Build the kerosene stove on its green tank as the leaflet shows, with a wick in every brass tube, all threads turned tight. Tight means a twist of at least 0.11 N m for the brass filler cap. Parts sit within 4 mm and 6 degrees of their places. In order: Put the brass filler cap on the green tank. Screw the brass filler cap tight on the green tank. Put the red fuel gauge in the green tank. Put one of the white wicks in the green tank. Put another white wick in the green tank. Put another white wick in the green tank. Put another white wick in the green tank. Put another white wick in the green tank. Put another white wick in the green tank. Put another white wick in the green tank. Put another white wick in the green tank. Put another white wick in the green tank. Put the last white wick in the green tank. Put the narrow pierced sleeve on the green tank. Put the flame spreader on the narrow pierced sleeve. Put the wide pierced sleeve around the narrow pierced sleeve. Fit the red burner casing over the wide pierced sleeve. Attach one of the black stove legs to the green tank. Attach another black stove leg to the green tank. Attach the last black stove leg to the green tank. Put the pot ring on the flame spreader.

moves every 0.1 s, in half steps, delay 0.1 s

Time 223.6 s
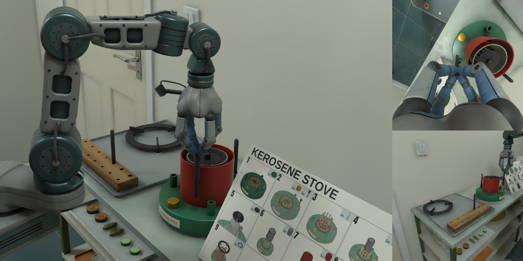C523 R508624515499600500587501550006t500487656i512500657m500512657r487500657e438553500

R537496502
R514498504
hold
hold
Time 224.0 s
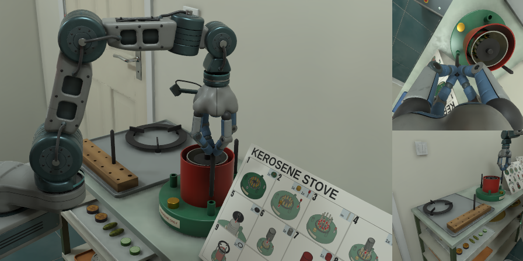C523 R512623515500600500586500551006t500487656i512500657m500512657r487500657e442554501

hold
hold
hold
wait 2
R501516503
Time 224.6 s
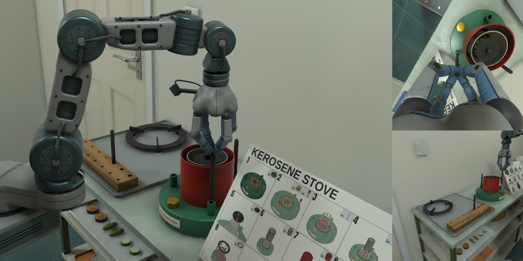C523 R512623516500600500586500551006t500487656i512500657m500512657r487500657e442554501

R499532504
R499540504
R499542502
R500542500
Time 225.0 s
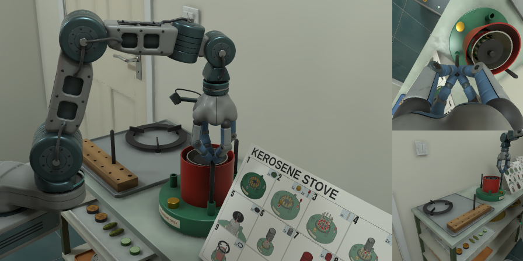C523 R512631516500600500586500551006t500487656i512500657m500512657r487500657e443555501

R500538500t500511495i481499488r519499489
R500524500i481499488r519499489e505504492
Ri481499488m499481488r519499488
Ri480499488m499481488r519499488
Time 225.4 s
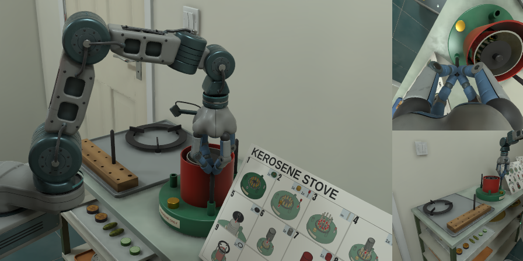C523 R513637516500600500586500551006t500487656i512500657m500512657r487500657e444555501

Ri480499488m499481488r519499488
Rt500508496i485499492m499486492r515499492
Rt500503499i495500498m500495498r505500498
Rt500499500i501500500m500501500r499500500
Rt500497500i503500500m500503500r497500500
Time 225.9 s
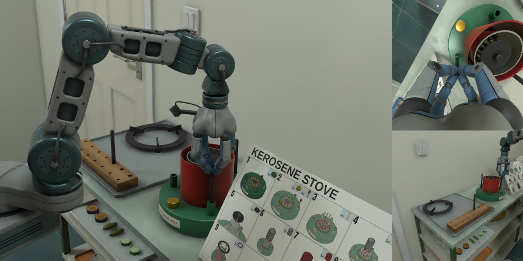C523 R512637516500600500586500551008t500486657i513500658m500513657r486500657e444555500

Rt500496499i504500499m500504499r496500499
hold
Rt500498500i504500500m500504500r498500500
Rt500499501r498500501
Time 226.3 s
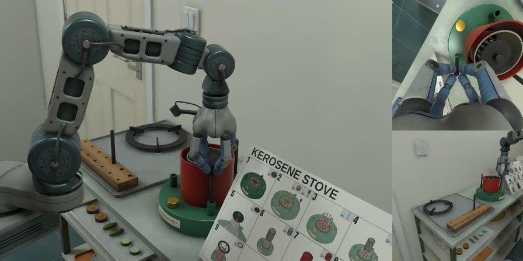C523 R512637516500600500586500551015t500482656i516500657m500516656r482500656e444555500

Rt500499501i503500501m500503501
Rt500499501
Rr499500500
Ri501500500
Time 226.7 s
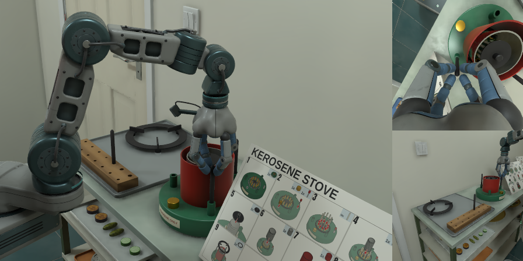C523 R512637516500600500586500551020t500481657i519500658m500519657r481500657e444555500

Rr499500500
hold
hold
hold
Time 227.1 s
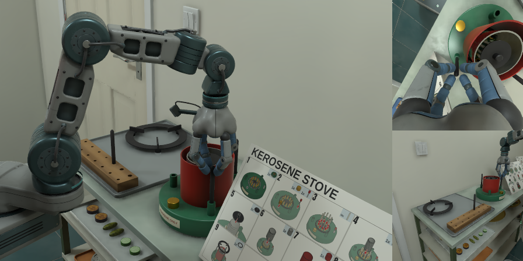C523 R512637516500600500586500551020t500481657i520500657m500519657r480500657e444555500

hold
R499474502
R494452506
R471454529
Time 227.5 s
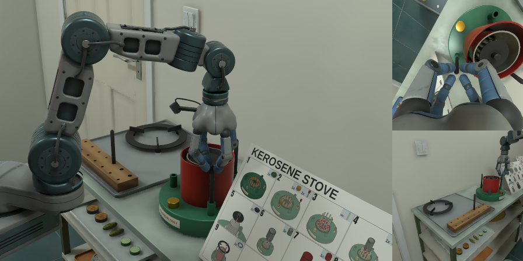C523 R512632517500600500586500551020t500481657i520500657m500519657r480500657e442555500

R448472554
R433488573
R427500579
R426508580
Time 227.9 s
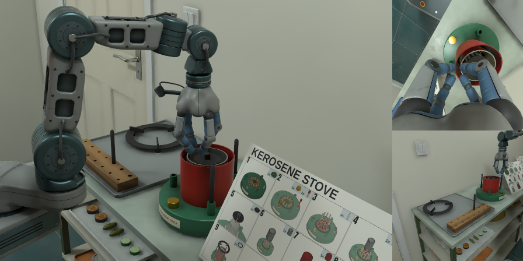C523 R499628531501600500586500551020t500481657i520500657m500519657r480500657e433552503

R424508579
R424508579
R424506579
R426508580
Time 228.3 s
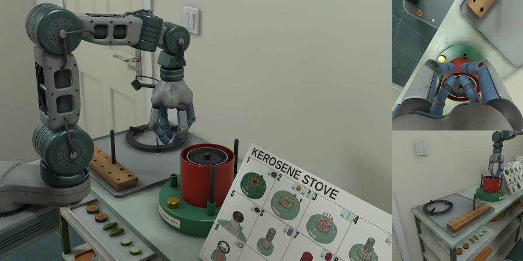C523 R485630545501600500586500551020t500481657i520500657m500519657r480500657e427552505

R426508580e491500511
R424508579
R425506578
R424506579
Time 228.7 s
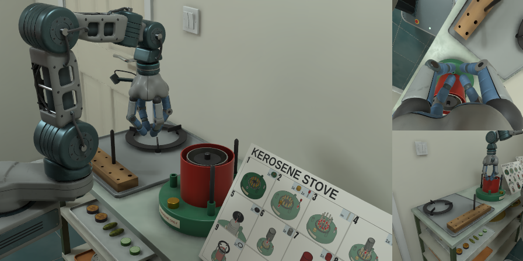C523 R466632565501600499586500551020t500481657i520500657m500519657r480500657e423552509

R425508582
R424508579
R427508579
R429508575
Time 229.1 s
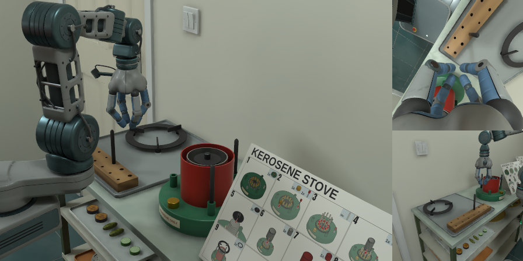C523 R450633582500600499586500551020t500481657i520500657m500519657r480500657e423552517

R435506570
R448504554
R464502536
R483502518
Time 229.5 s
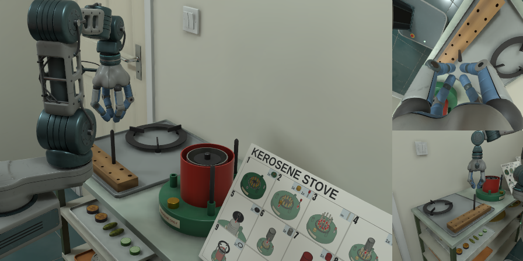C523 R439634593500600499586500551020t500481657i520500657m500519657r480500657e423552525

R496500507
R500500500
hold
hold
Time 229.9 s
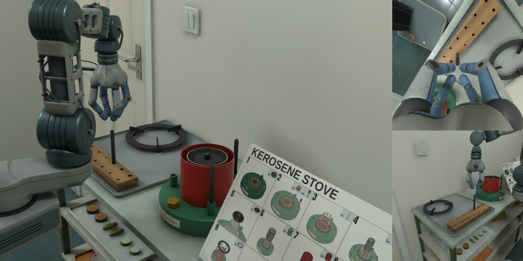C523 R438634595500600500586500551020t500481657i520500657m500519657r480500657e422552527

hold
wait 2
R500516500
R500536500
R500548500
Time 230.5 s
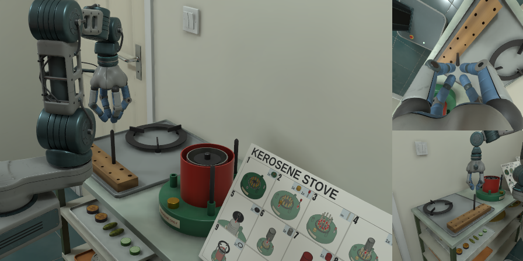C523 R438638595500600500586500551020t500481657i520500657m500519657r480500657e423552527

R500550500
R500544500
R502532501
R500518500
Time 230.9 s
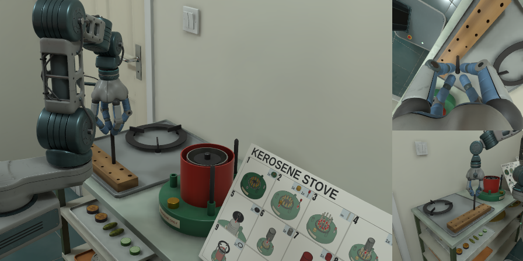C523 R438647595500600500586500551020t500481657i520500657m500519657r480500657e423552530

hold
hold
hold
Rt500505500i495500500m500495500r505500500
hold
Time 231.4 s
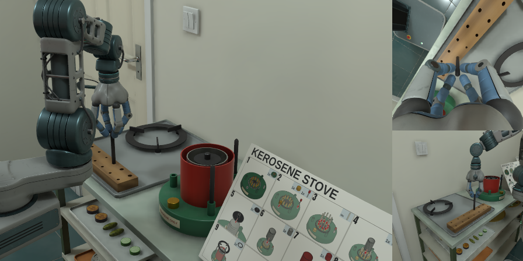C523 R438648595500600500586500551020t500481657i520500657m500519657r480500657e424552531

Rt500505500i495500500m500495500
Rt500505500i495500500m500495500r505500500
Rt500505500i495500500m500495500r505500500
Rt500500499i495500500m500500499r505500500
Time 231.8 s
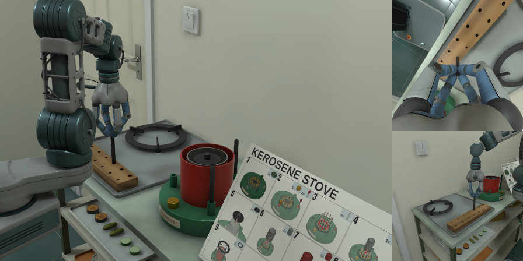C523 R438648595500600500586500551009t500486658i514500658m500514658r485500658e424552531

Rt500504498i494500497m500494497r505500497
Rt500509495i487500492m500486492r512500493
Rt500514492i480500486m500479487r519500487
Rt500514492i479500487m500478487r520500487
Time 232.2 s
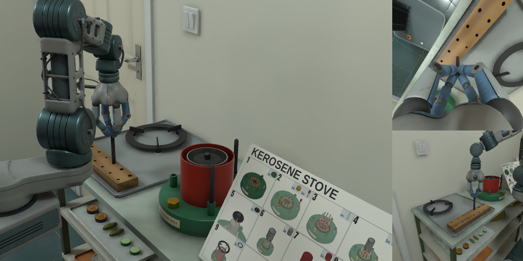C523 R438648595500600500586500551007t500487657i513500658m500513657r487500657e424552531

Rm500479488
Ri480500488
hold
hold
R500476500
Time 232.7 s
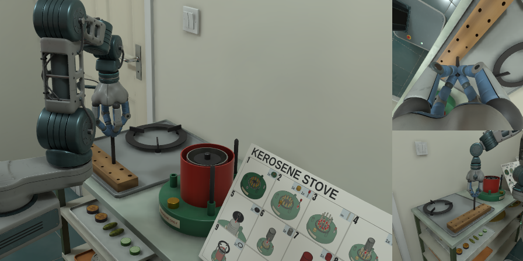C523 R438648595500600500586500551006t500488657i512500657m500513657r487500657e424552531

R504450498
R518436483e502500463
R536438466e505500456
R558454447
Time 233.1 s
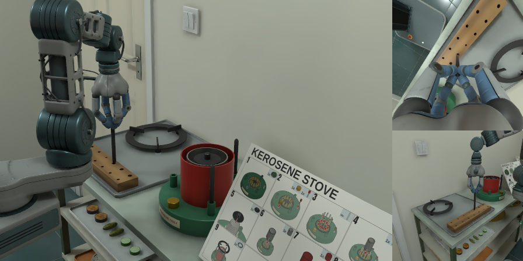C523 R439640593500600500586500551006t500488657i512500657m500513657r487500657e423552527

R571470436
R577478431
R579480430
R579482430
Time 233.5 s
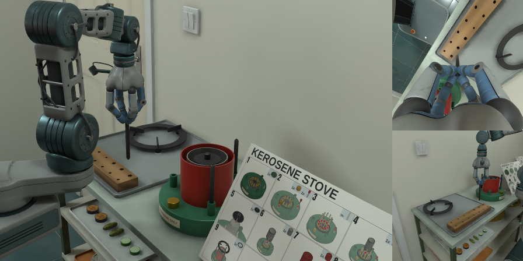C523 R454632581500600500586500551006t500488657i512500657m500513657r487500657e424552516

R578482429
R578480429
R577480431
R573482436
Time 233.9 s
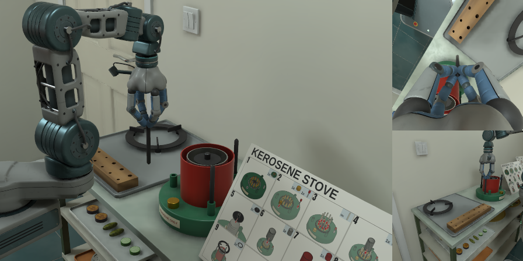C523 R473627563500600500586500551006t500488657i512500657m500513657r487500657e425552510

R566484440
R551486455
R535490468
R518494483
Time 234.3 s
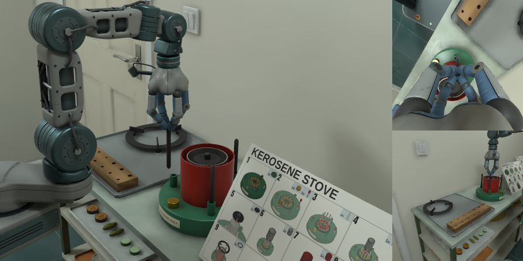C523 R485624553500600500586500551006t500488657i512500657m500513657r487500657e428552509

R506498494
hold
hold
hold
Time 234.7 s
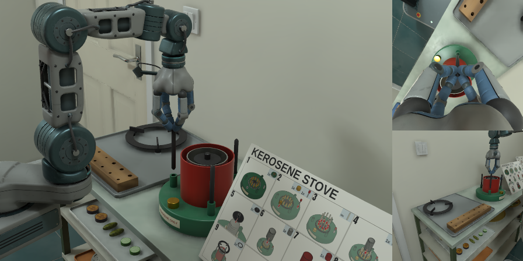C523 R487623551500600500586500551006t500488657i512500657m500513657r487500657e429552509

hold
hold
hold
R499516502
R499534502
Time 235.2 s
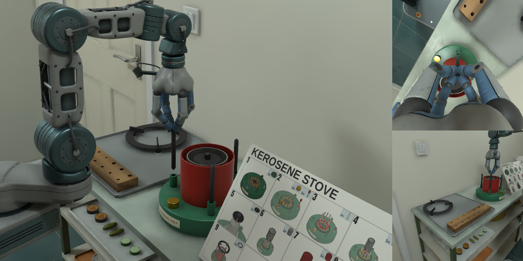C523 R487625551500600500586500551006t500488657i512500657m500513657r487500657e429552509

R499542502
R500542500e511500498
R500542500
R500538500
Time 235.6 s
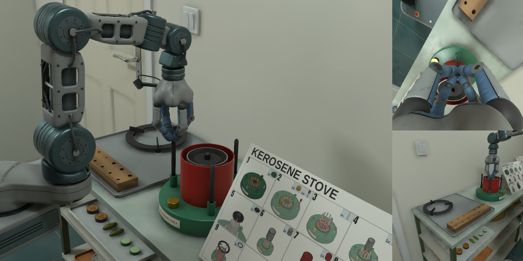C523 R487634551500600500586500551006t500488657i512500657m500513657r487500657e431552509

R500524500t500512493
hold
hold
hold
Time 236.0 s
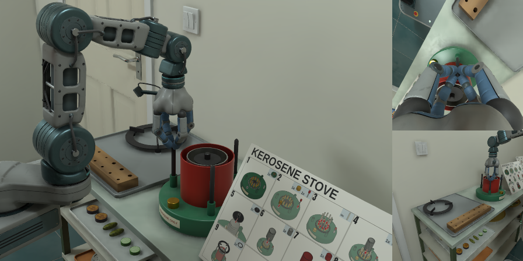C523 R487637551500600500586500551006t500488657i512500657m500513657r487500657e431552510

Rt500509495i485500491m500484491r515500491
Rt500503498i495500497m500495497r505500497
Rt500499500i501500500m500501500r499500500
Rt500497500i503500500m500503500r497500500
Rt500495500i505500500m500505500r495500500
Rt500494500i506500500m500506500r494500500
Rm500504500r496500500
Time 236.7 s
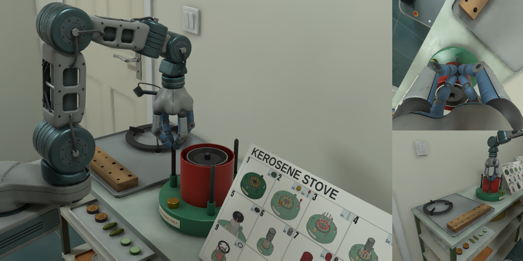C523 R487637551500600500586500551014t500484657i516500657m500517657r483500657e431552509

hold
R500498500i501500500
R500490500
R500480500
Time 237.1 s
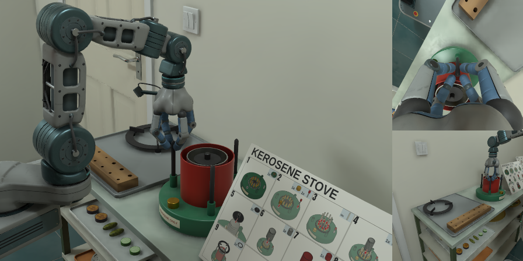C523 R487637551500600500586500551021t500480657i520500657m500520657r480500657e431552509

R500476500
R500480500
R500490500
hold
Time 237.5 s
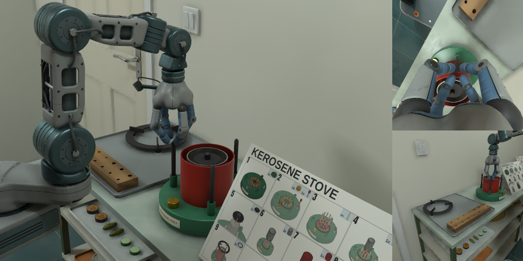C523 R487633551500600500586500551021t500480657i520500657m500520657r480500657e430552509

hold
R499474509t500493500i507500500m500507500r493500500
R496454524t500481500i519500500m500519500r481500500
R488468554500502500500t500473500i530500500m500530500r470500500
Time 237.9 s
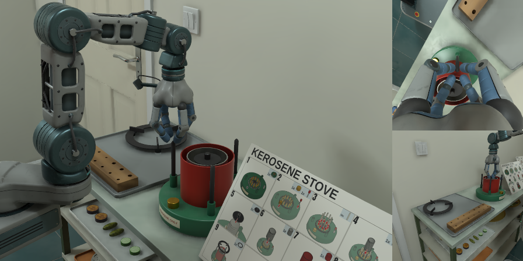C523 R487630552500600500586500551023t500479657i521500657m500521657r479500657e430552509

R485496586500504500500t500469501i536500500m500537500r463500500
R482520603500504500500t500471500i530500500m500530500r469500500
R481530605500504500500
R480534604500504500500r491500500
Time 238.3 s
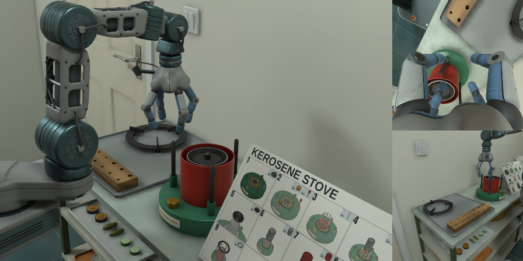C523 R484628568500600500587500549093t500444658i556500658m500556658r444500658e432552518

R480534604502504501500t500497500
R480534604503504499500m500502500
R481534602
R481536602501504498500
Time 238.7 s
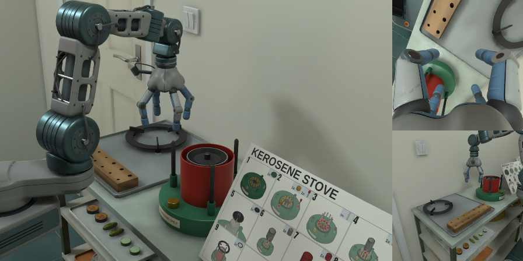C523 R480635590500600500589500546111t500434657i565500658m500565658r435500658e437555534

R481536605500504500500
R481534605502504501500
R481534602503504499500
R481534602501504498500e507540581
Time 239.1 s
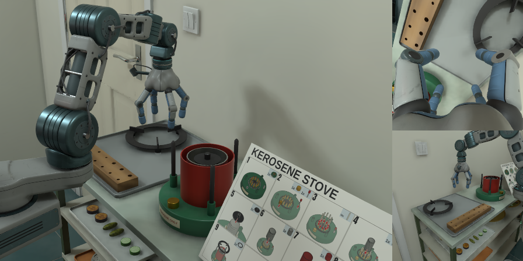C523 R475643612499600499590501544112t500434657i565500658m500565658r435500658e440560553

R480534604501504498500
R482536603
R481534602503502499500
R481532598503504499500
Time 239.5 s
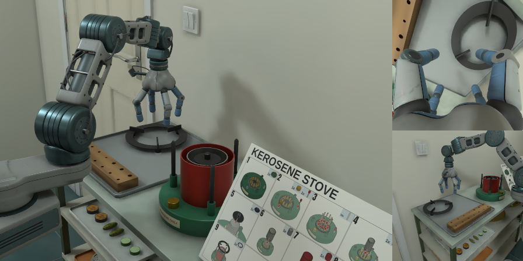C523 R471651637500600499591501541112t500434657i565500658m500565658r435500658e440573576

R485530588501504498500
R490524570
R491516549503502499500
R496506524
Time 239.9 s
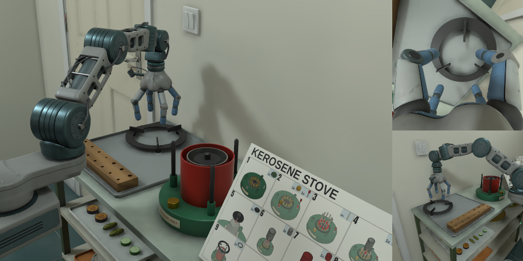C523 R467657654500600499592500539112t500434657i565500658m500565658r435500658e438584590

hold
hold
hold
R500500500
